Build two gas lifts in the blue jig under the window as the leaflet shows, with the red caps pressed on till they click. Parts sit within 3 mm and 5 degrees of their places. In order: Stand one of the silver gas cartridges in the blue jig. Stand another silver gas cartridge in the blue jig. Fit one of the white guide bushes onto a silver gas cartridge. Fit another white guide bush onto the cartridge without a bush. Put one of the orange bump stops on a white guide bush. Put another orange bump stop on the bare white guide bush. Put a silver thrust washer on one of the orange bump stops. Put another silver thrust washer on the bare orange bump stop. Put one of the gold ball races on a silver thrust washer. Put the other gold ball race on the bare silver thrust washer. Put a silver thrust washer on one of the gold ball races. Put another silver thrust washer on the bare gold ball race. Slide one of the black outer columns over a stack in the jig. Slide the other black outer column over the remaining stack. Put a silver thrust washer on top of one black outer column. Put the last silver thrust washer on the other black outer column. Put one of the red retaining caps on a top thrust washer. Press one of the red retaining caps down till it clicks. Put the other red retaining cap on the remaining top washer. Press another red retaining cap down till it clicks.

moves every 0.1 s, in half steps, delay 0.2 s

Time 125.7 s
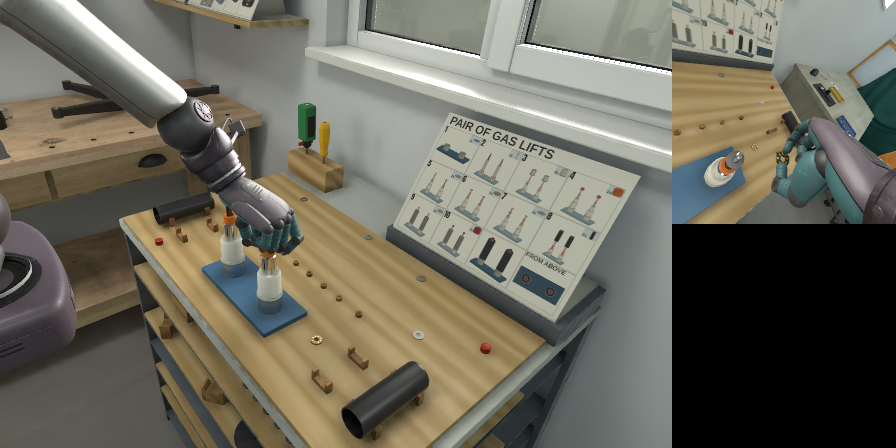C531 R479605405500600501597500476007t518531606i518562608m507545563r490542556l478542551e396491379

R491506548500494500500
R496512526
hold
hold
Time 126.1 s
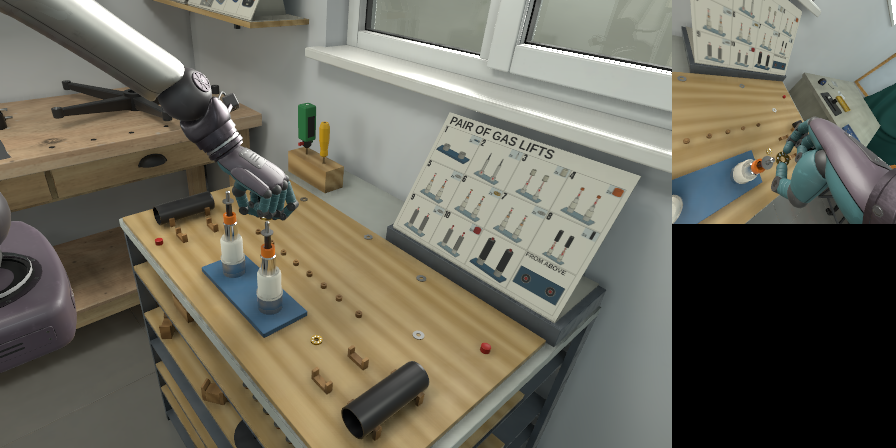C531 R476600419500600501598501482007t518531606i518562608m507545563r490542556l478542551e395491380

hold
hold
hold
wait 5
R500500496
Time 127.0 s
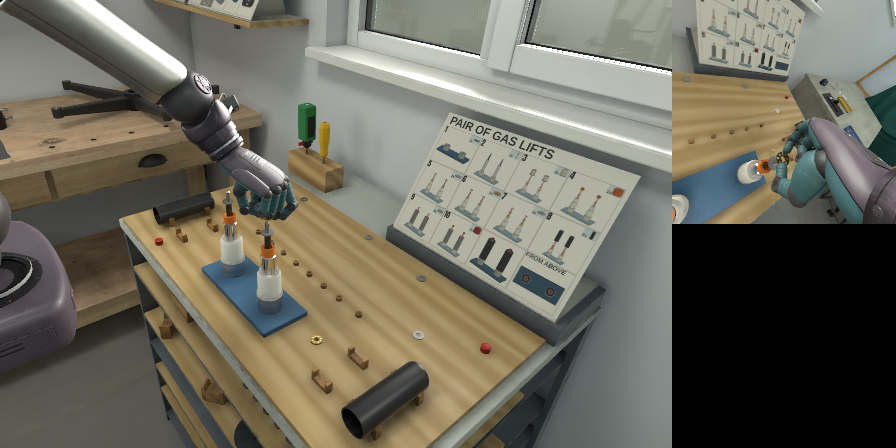C531 R476601420500600501598501482007t518531606i518562608m507545563r490542556l478542551e396491381

hold
Rt501503498i501494497r500501500
hold
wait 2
R498504499
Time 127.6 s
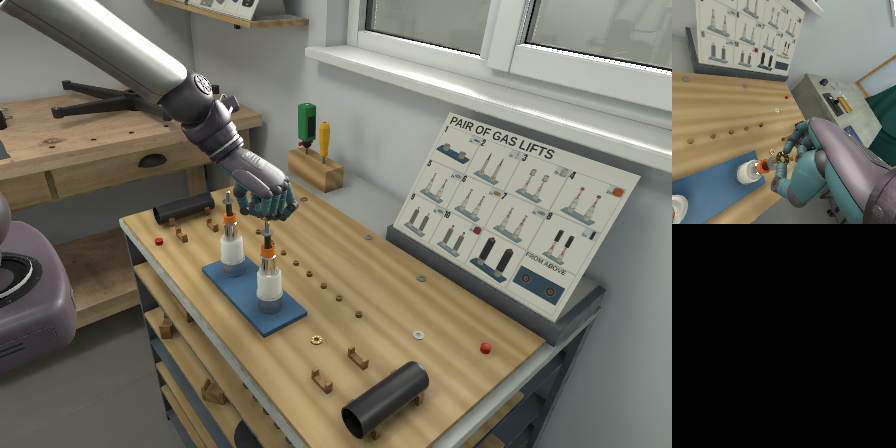C531 R476601420500600501598501482007t519531606i518562608m507545563r490543556l478542551e396491381

R498508499
R498512499
R499514497
R499514497
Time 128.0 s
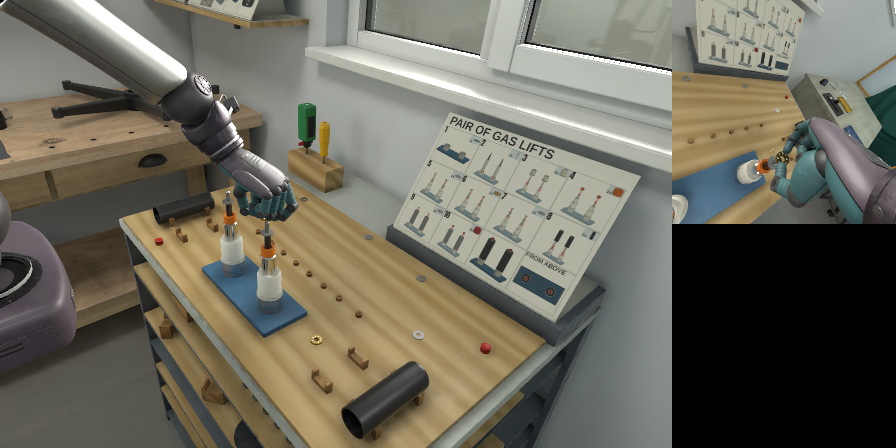C531 R476602420499600501598501482008t519531607i518562608m507545563r490543556l478542551e396491381

R499514497
R499514497
R498514499
R498516499
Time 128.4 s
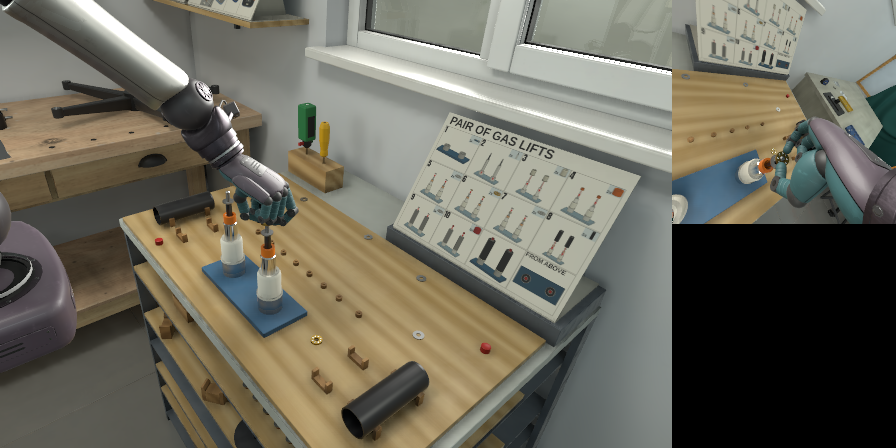C531 R476604420500600501598501482008t519531607i518562608m507545563r490543556l478542551e398492382

R498514499
R499514497
R499510497
hold
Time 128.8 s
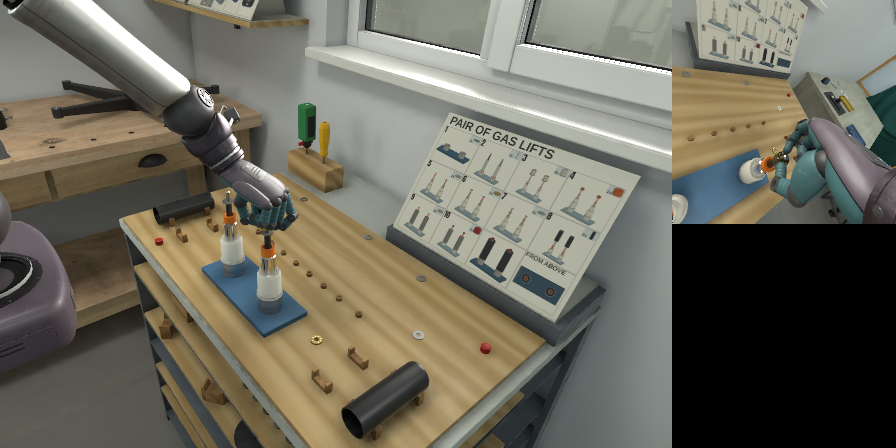C531 R476607420499600501598501482008t519531607i518562608m507545563r490543556l478542551e399492383

hold
hold
Rt499502499i501496498
Rt500501500i500498500
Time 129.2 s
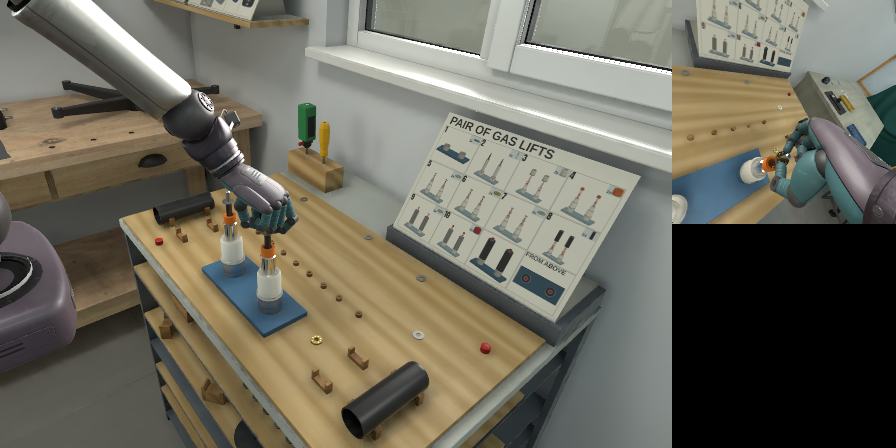C531 R476608420500600501598501482008t519531606i518562608m507545563r490543556l478542551e400492383

Rt500499500i500501500
Rt500496500i499503500
Rt500495501i500505499
Rt500497500i500504500
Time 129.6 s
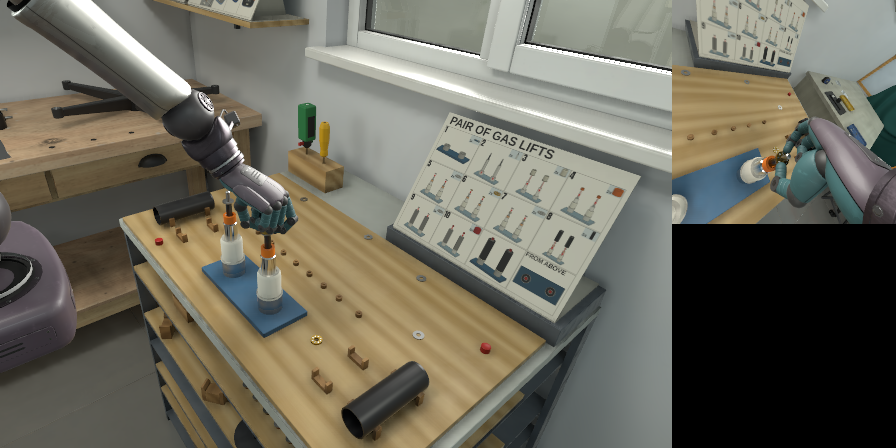C531 R476608420500600501598501482008t519531607i518562608m507545563r490543556l478542551e400492383

Rt499499500m500499505r500498503l500498504
Rm500500506r500499503l500499503
Rm500500506r500498507l501498506
Rt499500500i499500500m500500506r500500504
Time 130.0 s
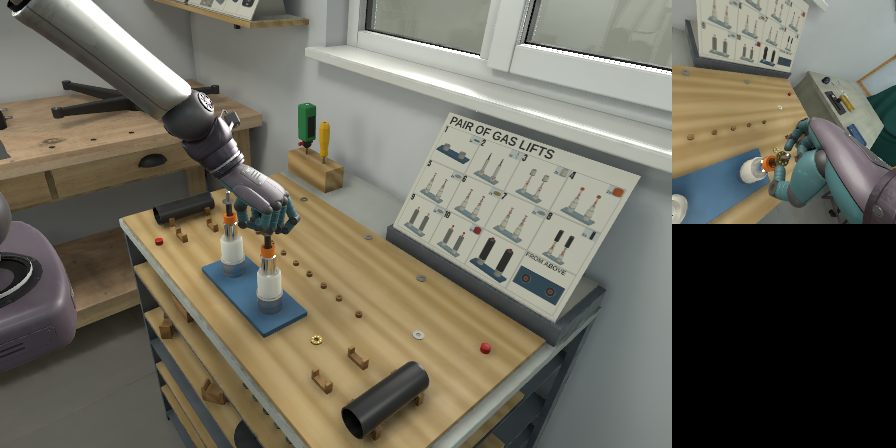C531 R476608420500600501598501482014t519526607i518567608m507544564r490543557l478541552e400492383

R501496498m499499505r500500504l500500503
R499478497500498500500r500500502l500500502
R502462494500496500500r500500502l500500502
R512460474500488500500m500500501
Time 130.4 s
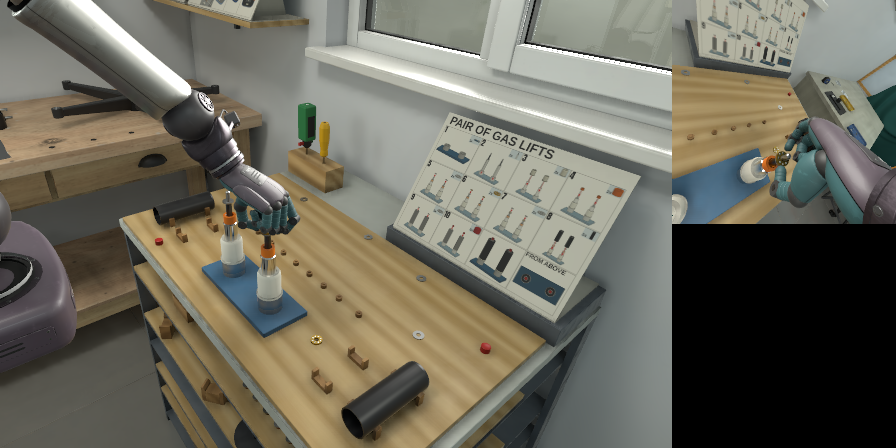C531 R476608420500600501598501482014t518526607i517567608m506544572r490541563l479539558e400492383

R528472449500478500500t500499500i500502500r500499501
R547504426500466500500
R565536413500458500500r500499501
R572566416500454500500
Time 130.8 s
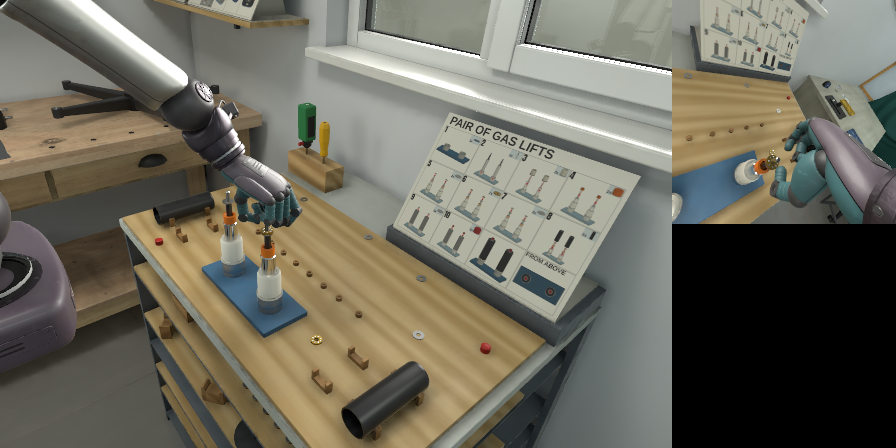C531 R478603417499600500599501488014t517526607i517567608m506543574r490541565l478539559e396491380

R576586425501452498500
R570602442501452498500
R562616461501450498500
R551624480501450498500e644566504
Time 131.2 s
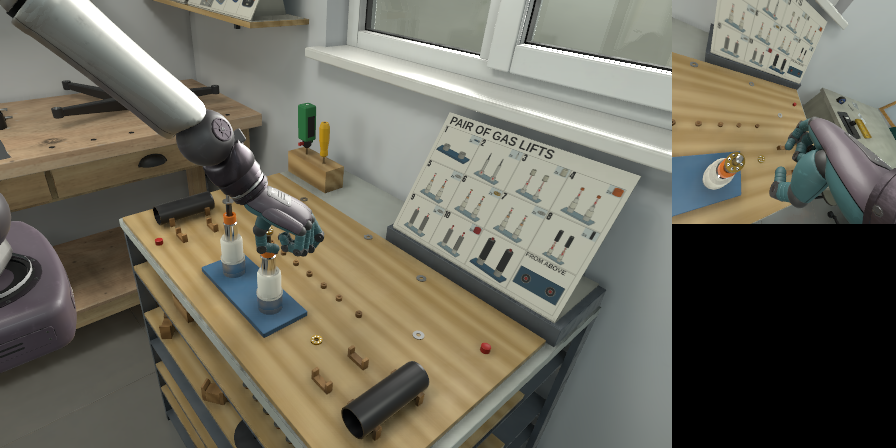C531 R488611405499600500599501511016t517525607i517569608m506543574r490540566l478539560e406493379

R539628494501452498500e639576512
R528620504501460498500e622576521
R518608509500468500500e602572527
R509584508498480499500e573560530
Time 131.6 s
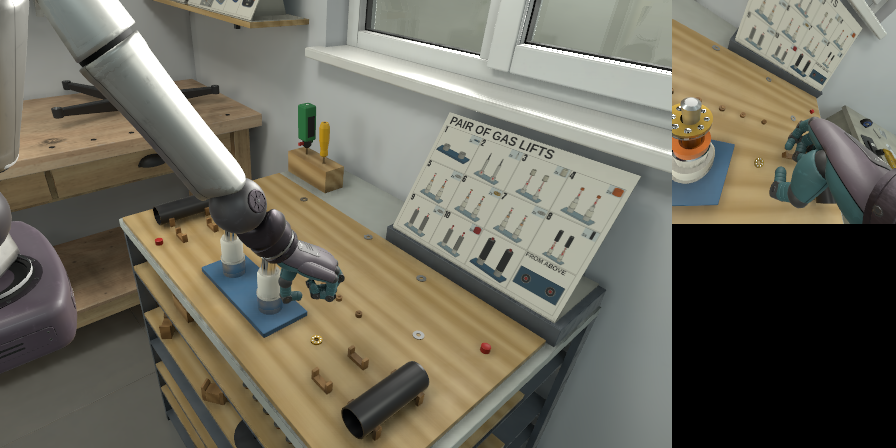C531 R498630400499600500593501537016t517525607i517569608m506543574r490540566l478539560e429502377

R504562505e550544529
R501536503e528528520
R499516502501498498500e513514513
hold
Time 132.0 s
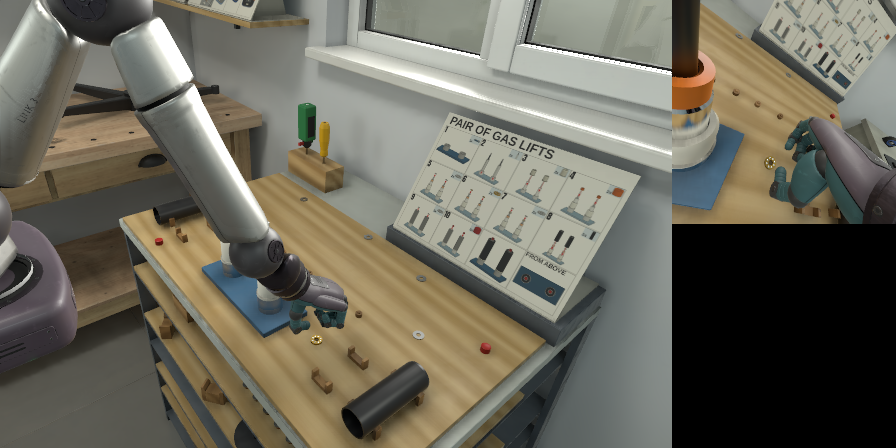C531 R500645401499600500587501550016t517525607i517569608m506543574r490540566l478539560e442513381

R498500499
hold
hold
hold
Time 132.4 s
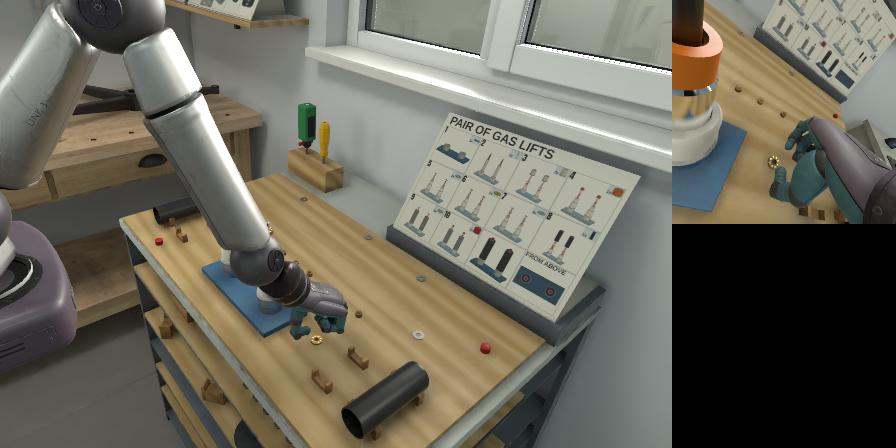C531 R500647401499600500586501551016t517525607i517569608m506543574r490540566l478539560e444514383

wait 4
R497498501
hold
hold
hold
R497516501
R497534501500502500500
R497544501
R498540499
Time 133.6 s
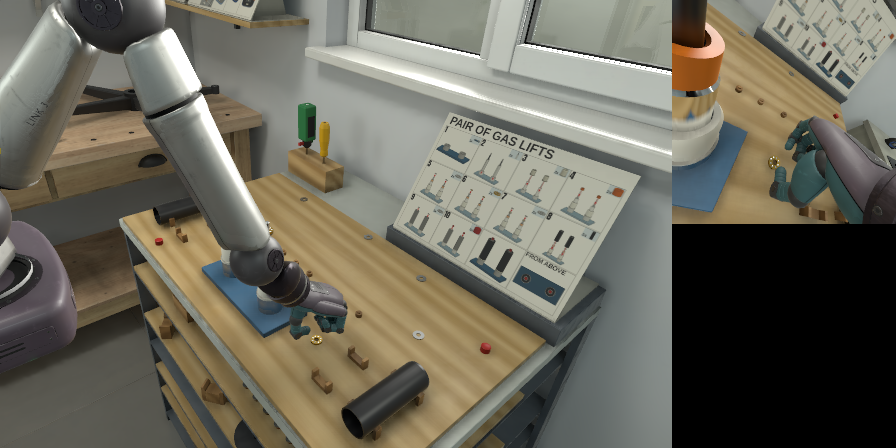C531 R500647401499600500586500551016t517525607i517569608m506543574r490540566l478539560e444515383

R498524499
R499512497
hold
Rt500505500i500495500
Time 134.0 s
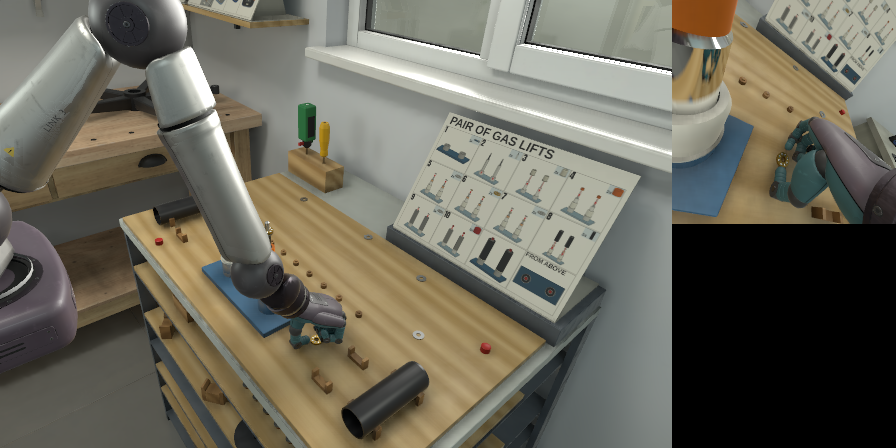C531 R500654402499600500587501550016t517525607i517569608m506543574r490540566l478539560e448519387

hold
hold
Ri501495500
Ri501495500
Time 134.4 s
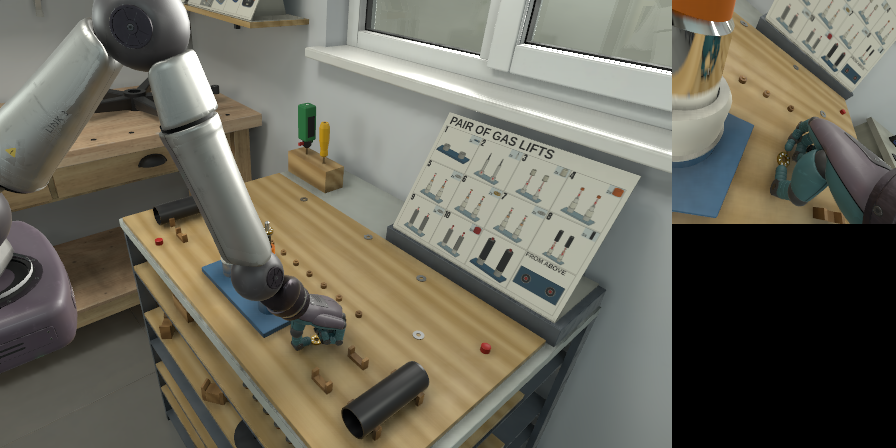C531 R500654402499600500587500550011t517529607i517566608m506543574r490540566l478539560e449520388

Rt500502499i500498500
Rt500500499i500499499
Rt500502498i500497498m500500497r500500498l500500498
Rt500502498r500500497l501500497
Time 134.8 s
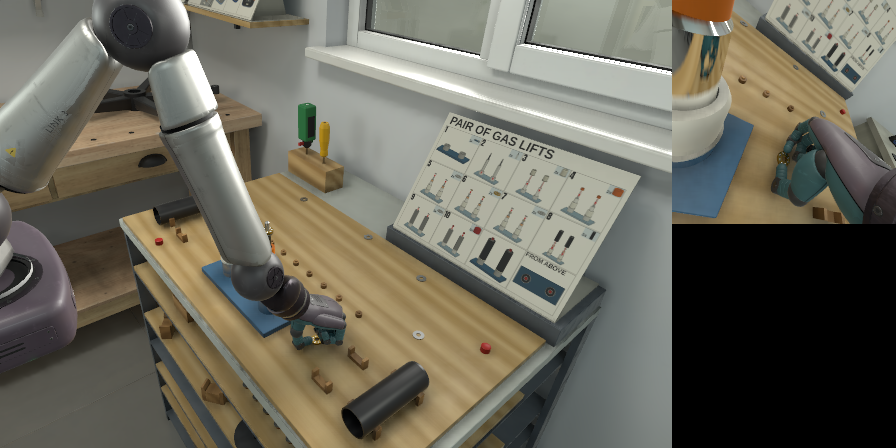C531 R500654402499600500587500550008t517530607i518563608m506543574r490540566l478539560e449520388

Rt501503499i501496499m500500497
Rm500500497r500500497l501501497
Ri501495499m500500497r500500497
Rt500503499m500500497l500500498
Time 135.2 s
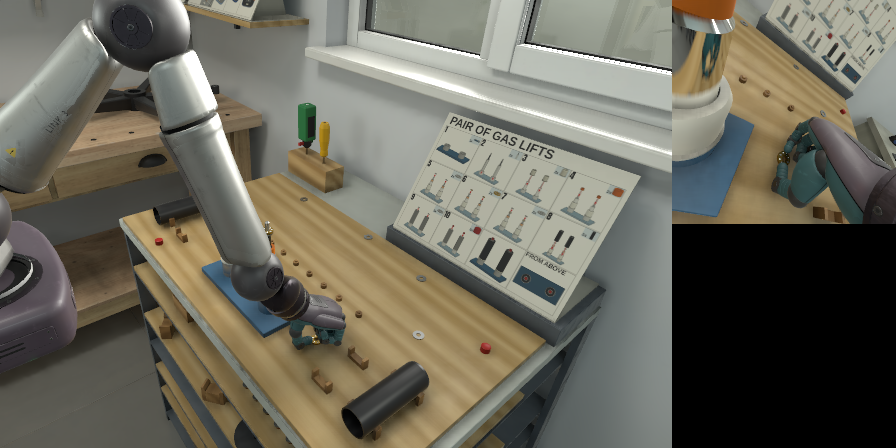C531 R500654402499600500587501550007t518531606i518563607m506543571r490540563l479539557e449520388

Rm500500497r500500497l500500498
hold
R497498501i501495498m500500497r500501497l500501498
R498490499
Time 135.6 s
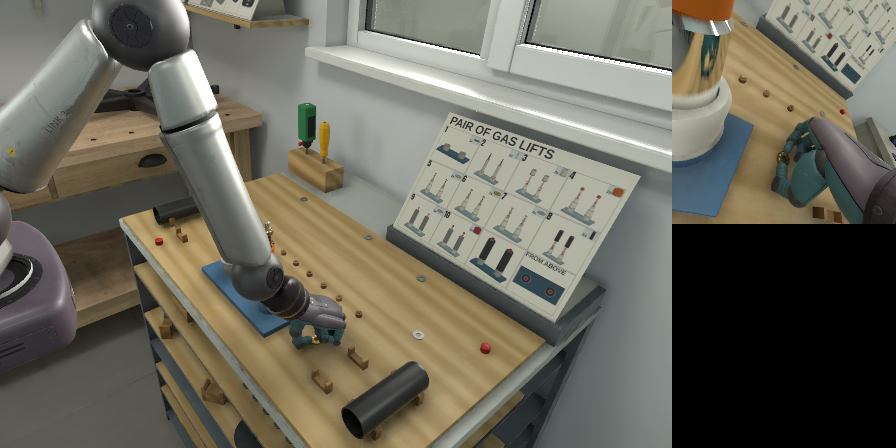C531 R500654401499600500587501550007t518531606i518563608m506543567r491540560l479540554e449520388

R498478499
R499456497m500501498r499501499l500501499e475468472
R499434497e457452459
R503404499500504500500e437436443
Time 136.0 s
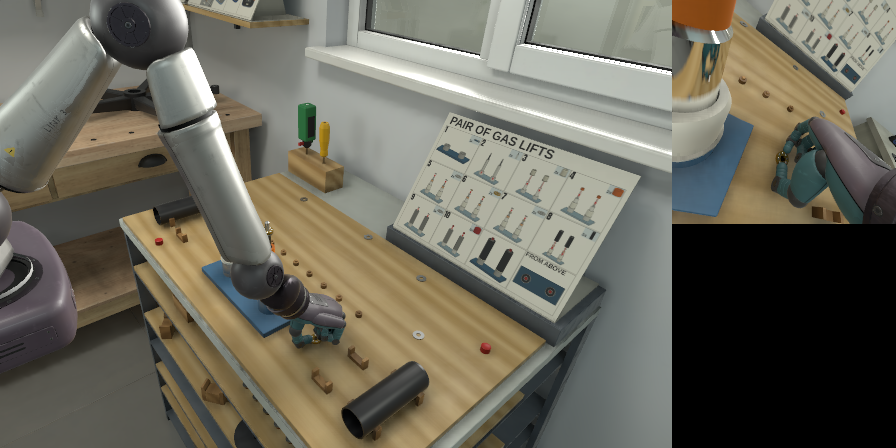C531 R500653402499600500587501550007t518531606i518562608m506543565r491541557l479541552e448519387

R501386506500508500500t500504499i500495498m500501499r500501499l500500499e422430432
R501390513500508500500
R499406516500508500500
R497424519500508500500e456474413
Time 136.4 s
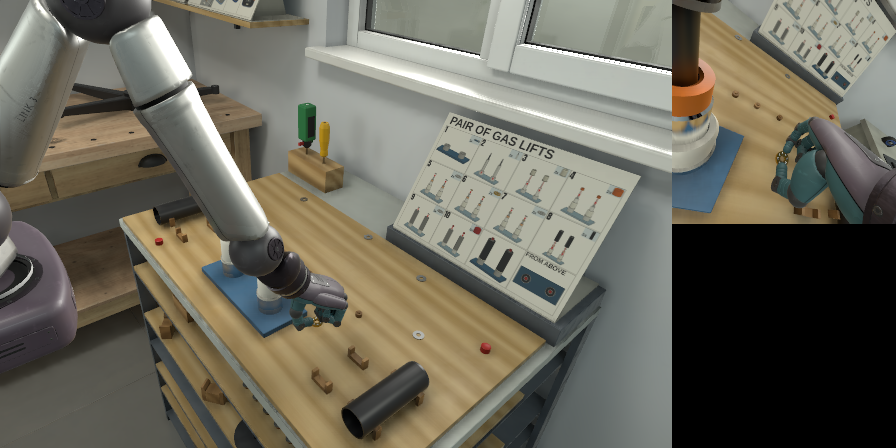C531 R500638402499600500588501548008t518531607i518562608m506545563r490542556l478542551e436507377

R498430522500508500500e468490390
R492418535500508500500e464494392
R488400552500510500500e455488422
R477392573501512498500e446476470
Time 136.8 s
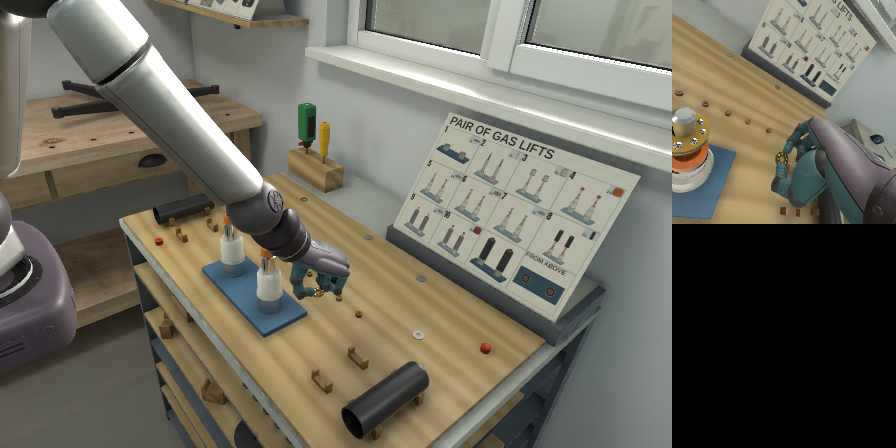C531 R500627405499600500589501545008t518531607i518561608m506545562r490542556l478542551e431504367

R465394592500512500500e444470510
R453406600500512500500e447468535
R443416608500510500500
R431430608
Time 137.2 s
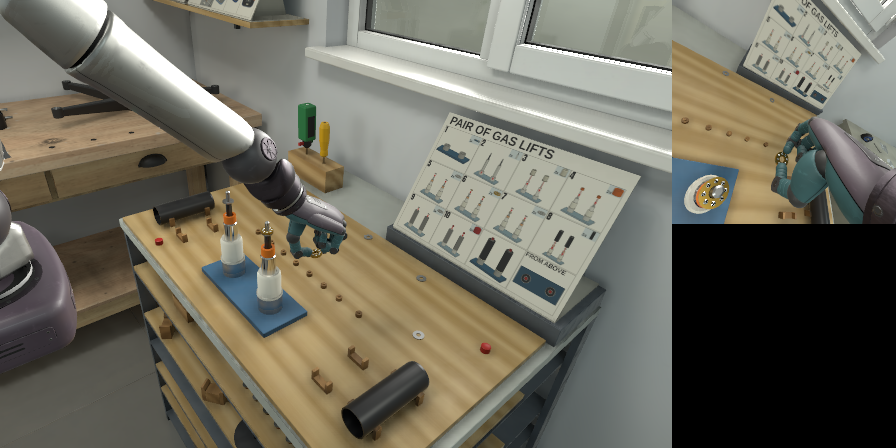C531 R498612414499600500592501539008t518531607i518561608m506545562r490542556l478542551e423501359

R420442608
R406458599
R393470591
R381484576
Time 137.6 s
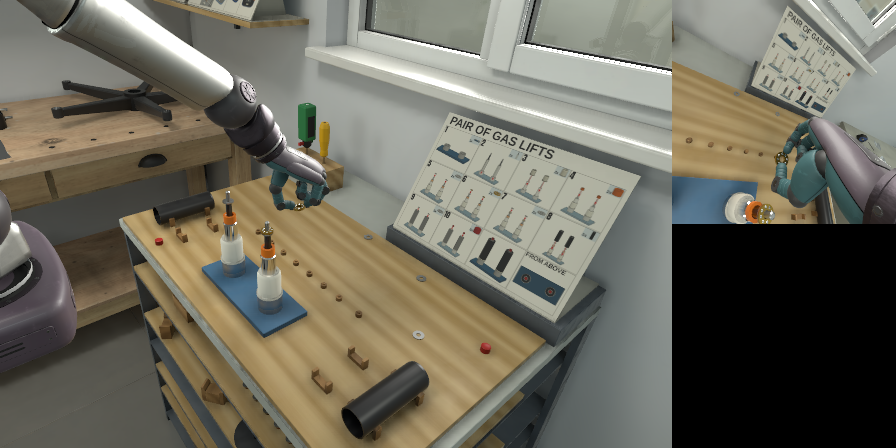C531 R488600431500600500594500535008t518531607i518561608m506545562r490542556l478542551e415496366

R373496559
R378508536
R388518516
R413524502
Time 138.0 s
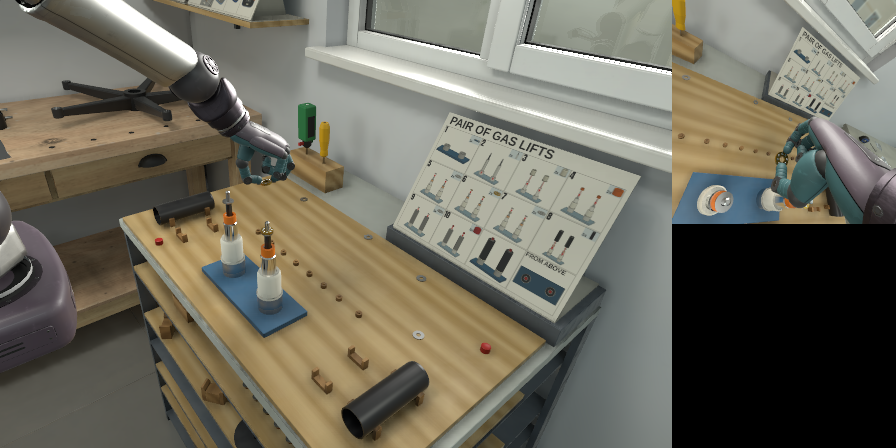C531 R471596445500600500594500535008t518531607i518561608m506545562r490542556l478542551e407493372

R440528497
R467522496
hold
hold
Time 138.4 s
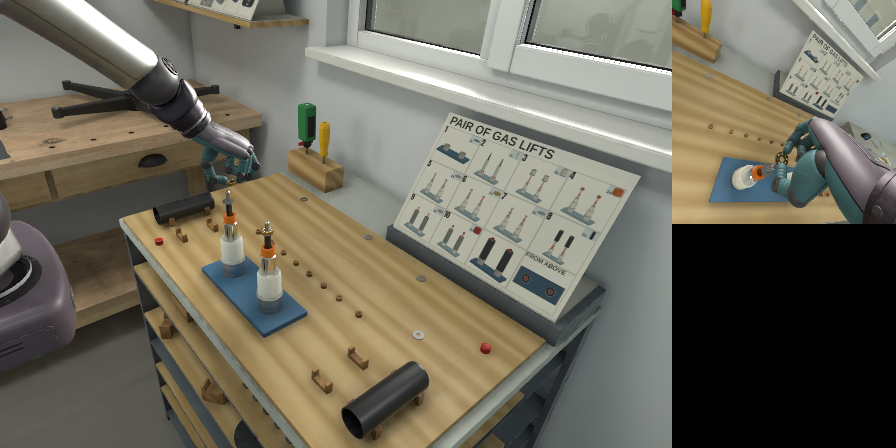C531 R456599447500600500594500535008t518531607i518561608m506545562r490542556l478542551e399492374

hold
hold
hold
hold
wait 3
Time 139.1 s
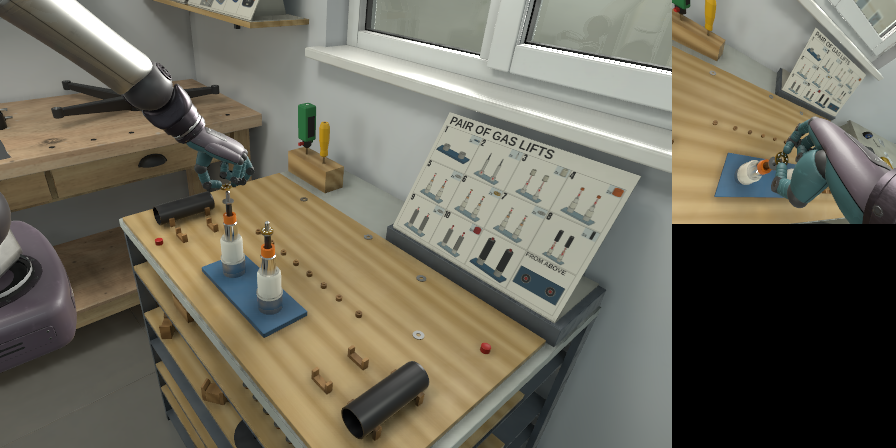C531 R454601447499600500594501535008t518531607i518561608m506545562r490542556l478542551e399492374

hold
hold
R502500497
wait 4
R499500497
R500504496
R502508494
R500512496t500505497r500501500
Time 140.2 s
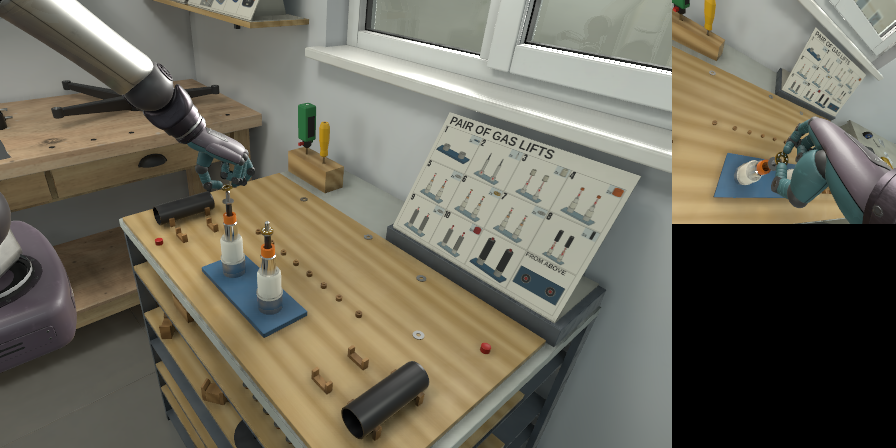C531 R454601447499600500594501535008t518531607i518561608m506545562r490542556l478542551e399492374

R500512496
R499514497
R499514497
R499514497
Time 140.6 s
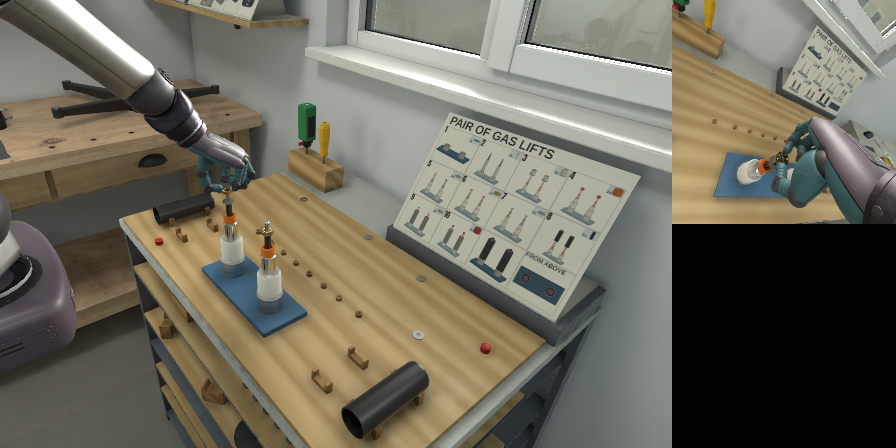C531 R454603446499600500594501535008t518531607i518562608m506545562r490543556l478542551e401492375

R499514497
R499514497
R499514497
R499514497
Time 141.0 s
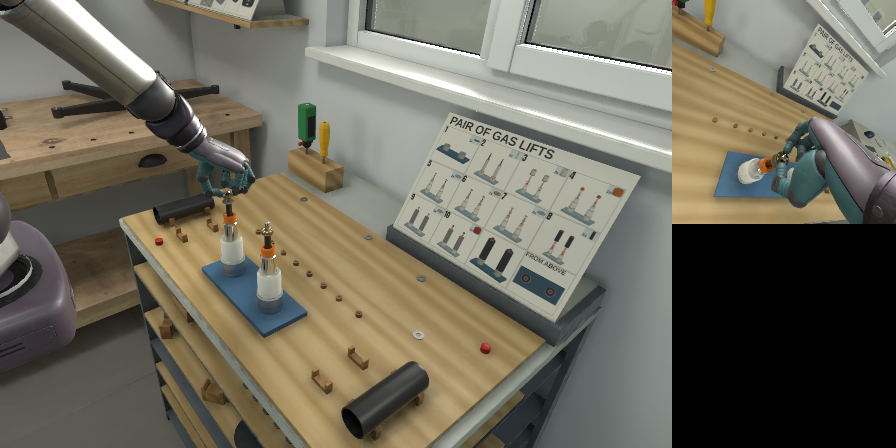C531 R454606446499600500594501535008t518531607i518562608m506545562r490543556l478542551e403492375

R499512497
hold
R501504498
R499498497
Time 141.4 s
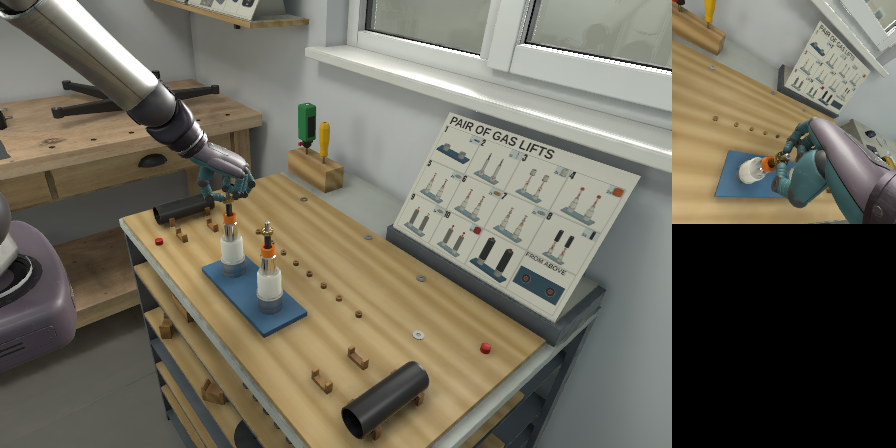C531 R454608446499600500594501535007t518531606i518562608m506545562r490543556l478542551e406493376

hold
hold
hold
hold
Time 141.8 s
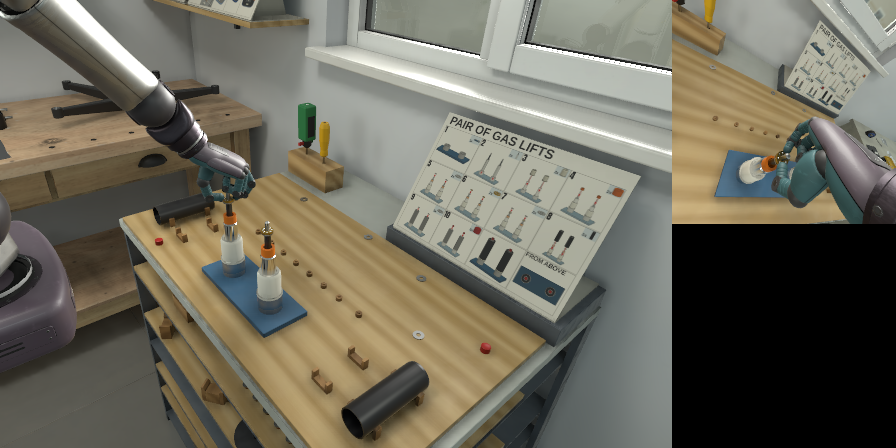C531 R454608446499600500594501535007t518531606i518562608m506545562r490543556l478542551e406493376

hold
hold
hold
Rt499503499i501494497
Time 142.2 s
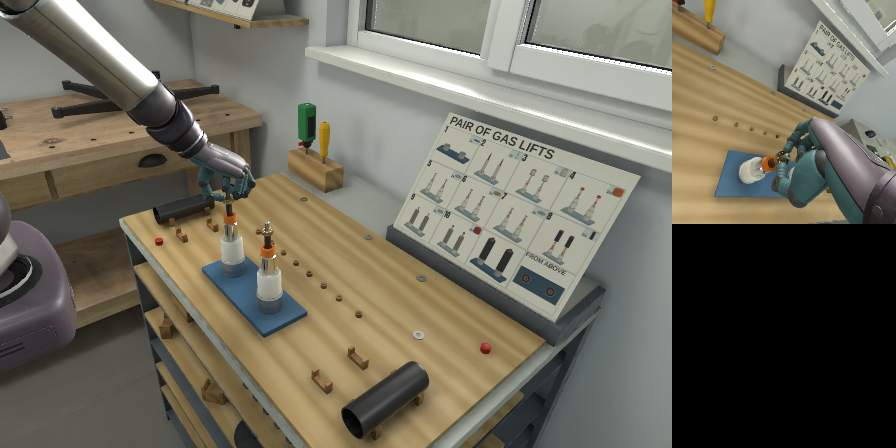C531 R454608446499600500594501535007t518531606i518562608m506545562r490543556l478542551e406493376

Rt500502499i501496498
Rt500501500i500499500
Rt500499500i500502500
Rt500496501i499504500
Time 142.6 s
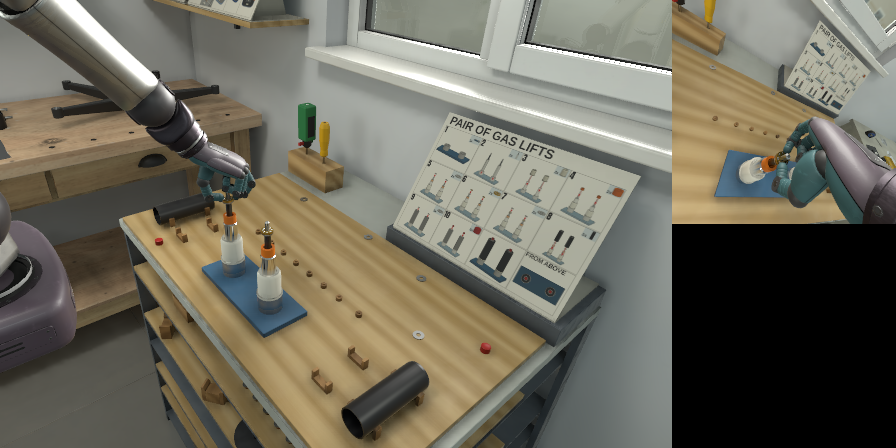C531 R454608446499600500594501535008t518531607i518562608m506545562r490543556l478542551e406493376

Rt500495500i499505500
Rt500497500m500499504r500498503l500499503
Rm500498507r500497504
Rm500499508r500498506l501498506
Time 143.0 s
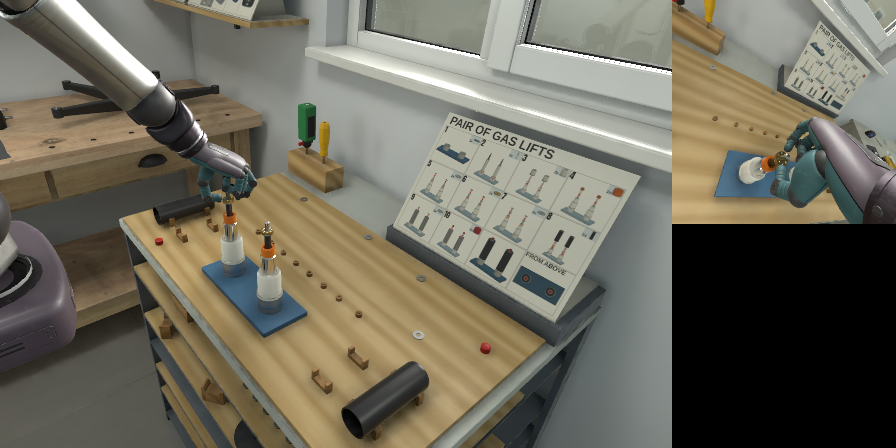C531 R454608446499600500594501535014t518527607i517566608m506545562r490543556l478542551e406493376

Rm500500506
Rm500500505l500500503
R501494498r500500502l500500502
R501476498r500500502
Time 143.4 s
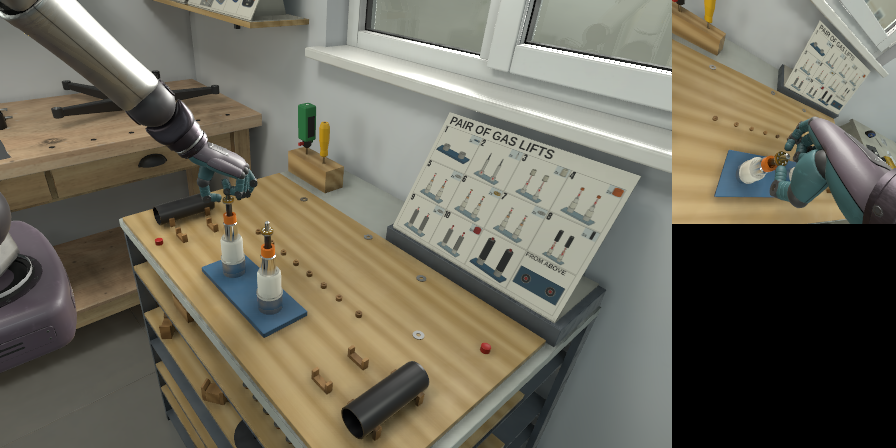C531 R454608446499600500594501535014t518527607i517567608m506544571r490540562l479539557e406493376

R509456496500502500500r500500502
R536448488500506500500r500500502l501500501
R568454479500508500500t499499500
R603478475500512500500
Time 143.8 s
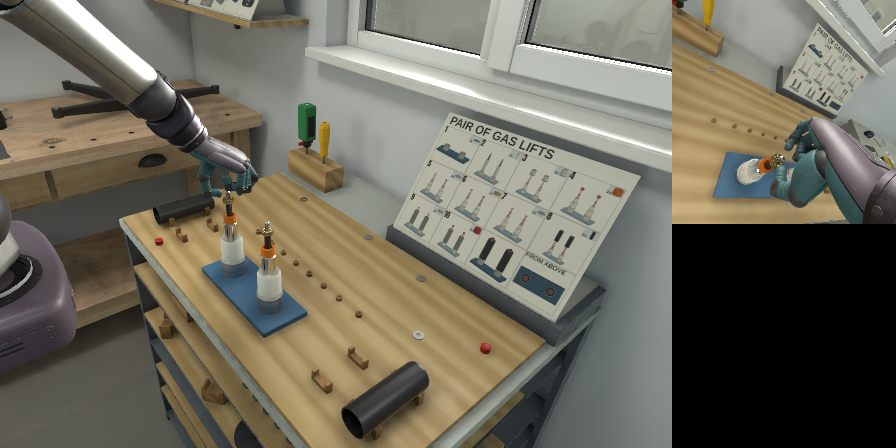C531 R455604446499600500594501534014t518527607i517568608m506543574r490540565l478539558e403492375

R627504476500514500500
R638530484500516500500
R641546490500516500500
R639556498500518500500
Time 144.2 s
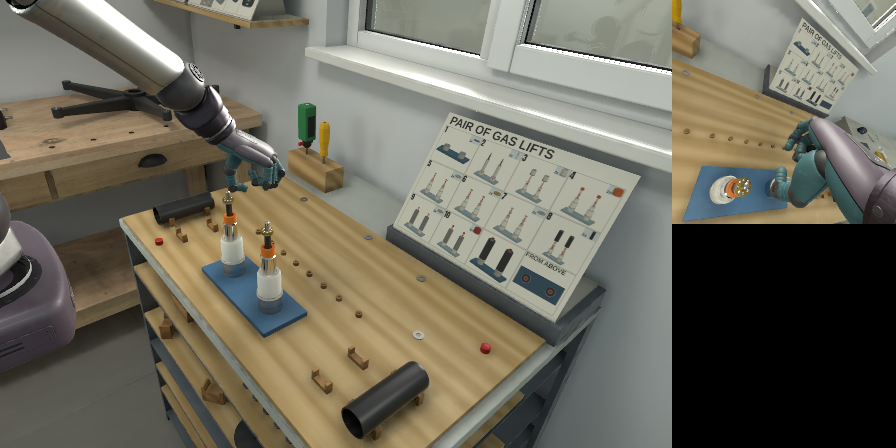C531 R471601443499600500596501528015t517526607i517568608m506543574r490540566l479539559e407493373

R635562503501518498500
R633566506499518497500
R632568513499516497500
R631570514499516497500
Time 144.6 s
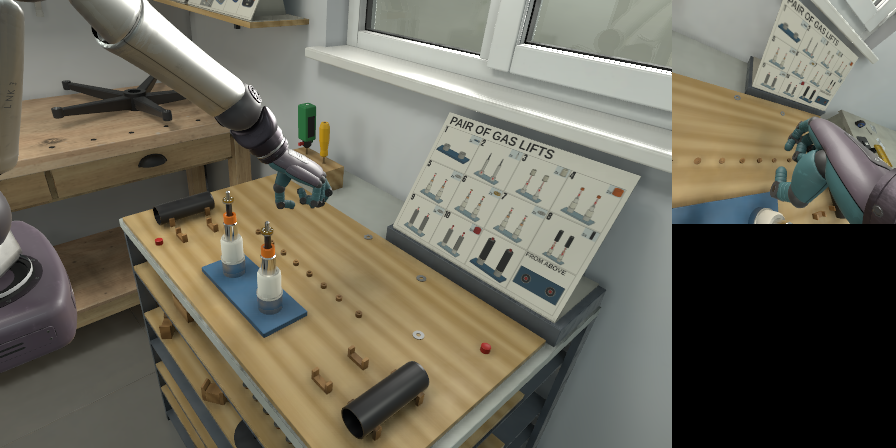C531 R493609443498600500598502519015t517526607i517568608m506543574r490540566l479539559e427501375

R630572519501516498500
R630572519501518498500
R627572519501518498500
R627572519499518497500
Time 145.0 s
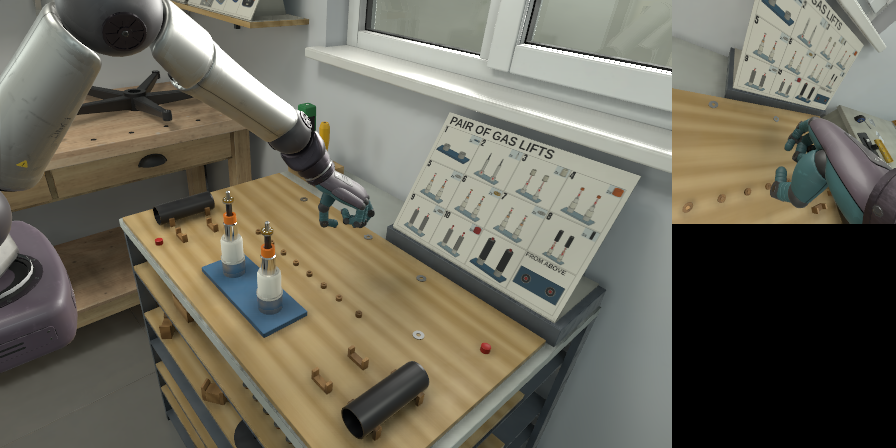C531 R514620445498600500599502511015t517526607i517568608m506543574r490540566l479539559e444514380

R629572518499516497500
R629572518499516497500
R625572515501516498500
R612568514501516498500
